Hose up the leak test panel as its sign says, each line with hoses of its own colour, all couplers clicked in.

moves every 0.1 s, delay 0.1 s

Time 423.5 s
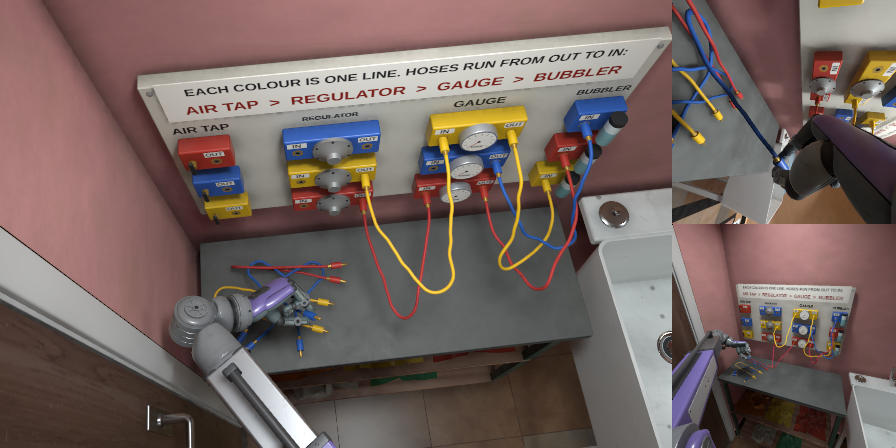C567 R487772320574561472540494592000t515538621i516561622m507533570r492529564l483531556e458738289

R505467505498486486500
R504465505498486485500
R503463505499487485500
R502461505499487485500
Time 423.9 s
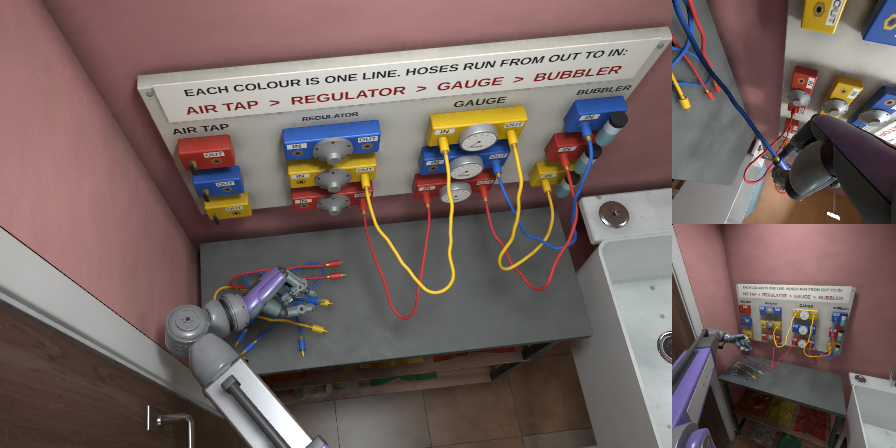C567 R490758323588544485520493598000t515538621i516561622m507533570r492529564l483531556e459733284

R501459505500487485500
R501457505499487485500
R500456505499487485500
R499454505498489486500
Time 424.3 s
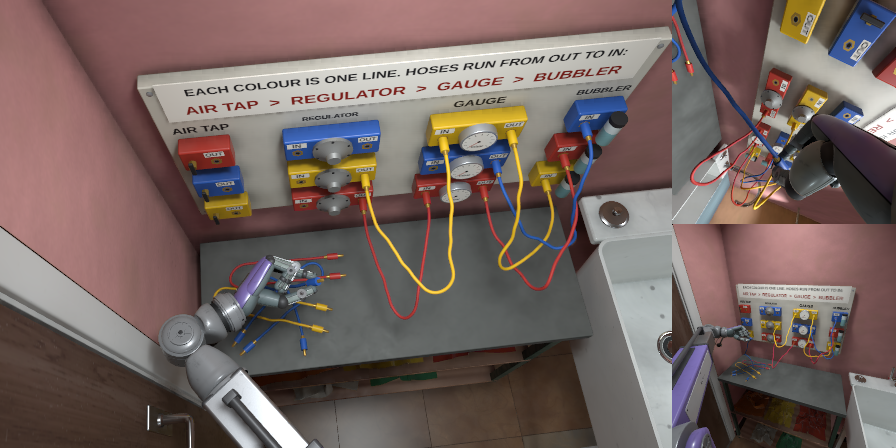C567 R490741325597525501501492600000t515538621i516561622m507533570r492529564l483531556e460727279

R499454504497490487500
R499454504495492488500
R499455504494494489500t506526487
R499453504492495491500
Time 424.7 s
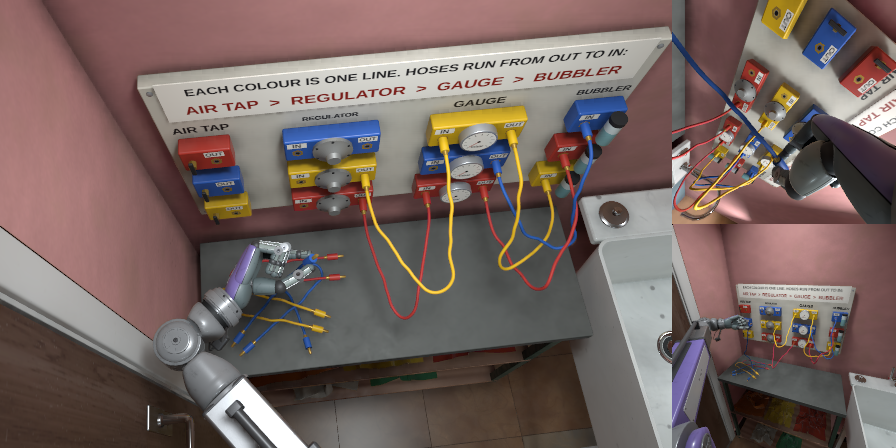C567 R489722328599507515485499599000t515538621i516561622m507533570r492529564l483531556e462717275

R499452504491496491500
R499453503490497492500
R498453503489498492500
R498454502489498492500
